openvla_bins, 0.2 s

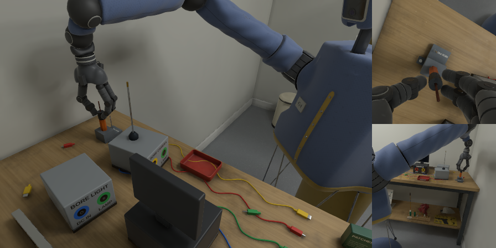R -316 -47 833, 3 84 54, 97 10 -20, 25, tips 0 -24 176, 15 23 178, -15 23 178. Base. Camera 552, 3 -84 -55

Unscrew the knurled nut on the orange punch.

129 128 128 126 187 167 41 128 128 128 128 128 128 128 128 128 128 128 128
